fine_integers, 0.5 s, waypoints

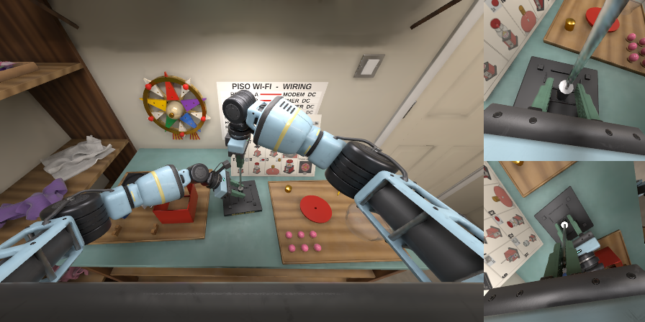R 526 4 226, 0 0 -100, -97 25 0, 7. L 527 3 58, 10 -76 -64, -99 -14 0, 38. Base. Head 0 44. Camera 121 -1 627, 72 0 -70, 0 -100 0
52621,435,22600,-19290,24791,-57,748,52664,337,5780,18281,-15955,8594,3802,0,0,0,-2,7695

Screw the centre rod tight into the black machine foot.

52611,524,22800,-19214,24694,-33,1948,52614,360,5745,18276,-15950,8591,3803,-25,0,3,-6,7694
